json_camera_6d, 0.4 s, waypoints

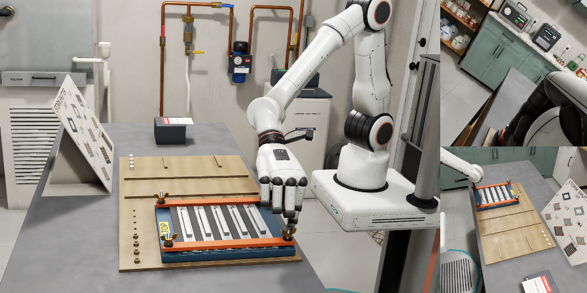R 164 185 1201, 0 99 10, 19 10 -98, 0, tips 30 63 114, 24 68 177, 9 62 106, -14 57 94, -31 55 85. Base. Camera 645, 5 -94 -34
{"arm": {"position": [0.164, 0.185, 1.201], "rotation": [0.982, -0.014, 0.188, 0.188, 0.102, -0.977], "gripper": 0.000, "thumb": [0.030, 0.063, 0.114], "index": [0.024, 0.068, 0.177], "middle": [0.009, 0.062, 0.106], "ring": [-0.014, 0.057, 0.094], "little": [-0.031, 0.055, 0.085]}, "base": [0.000, 0.000, 0.000]}

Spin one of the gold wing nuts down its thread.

{"arm": {"position": [0.176, 0.194, 1.175], "rotation": [0.982, -0.011, 0.188, 0.189, 0.102, -0.977], "gripper": 0.000, "thumb": [0.030, 0.063, 0.114], "index": [0.025, 0.066, 0.176], "middle": [0.009, 0.062, 0.105], "ring": [-0.014, 0.057, 0.094], "little": [-0.031, 0.055, 0.085]}, "base": [0.001, -0.001, 0.000]}
